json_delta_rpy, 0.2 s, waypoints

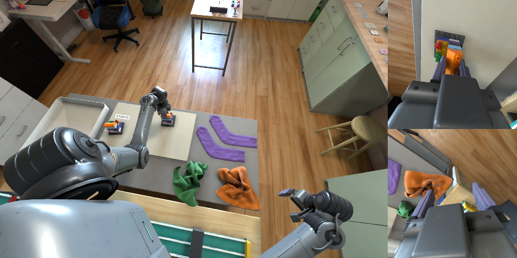R 530 -210 234, 0 0 -100, 0 -100 0, 94. L 352 571 116, 0 0 -100, -66 -75 0, 30. Base. Head 53 64. Camera 197 50 950, 26 35 -90, 80 -60 0

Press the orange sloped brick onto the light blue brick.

{"right": {"position": {"x": 0.0, "y": 0.2, "z": 0.0}}, "left": {"position": {"x": -0.6, "y": -0.8, "z": -3.0}, "grip": 0.18}, "base": {"forward": -0.1, "left": 0.0, "turn_left": 0.0}}
